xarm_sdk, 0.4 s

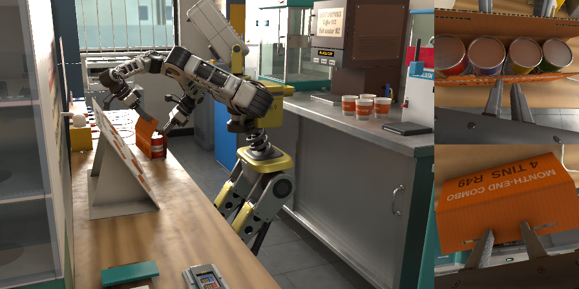R 386 -127 149, -61 -8 -79, 13 -99 0, 44. L 318 -134 71, 66 -9 -74, -13 -99 0, 14. Base. Camera 592 1490 505, -29 -92 -28, -95 30 -1
right.set_servo_cartesian([386.0, -127.4, 148.8, 179.9, 37.8, 7.6])
right.set_gripper_position(342)
left.set_servo_cartesian([317.6, -134.2, 70.6, 179.6, -42.0, -7.0])
left.set_gripper_position(109)
base.move(0.0, 0.0, 0.0)

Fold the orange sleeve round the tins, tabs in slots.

right.set_servo_cartesian([359.8, -131.1, 120.7, 180.2, 40.0, 8.3])
left.set_servo_cartesian([323.2, -133.2, 69.9, 179.7, -42.1, -7.0])
left.set_gripper_position(110)
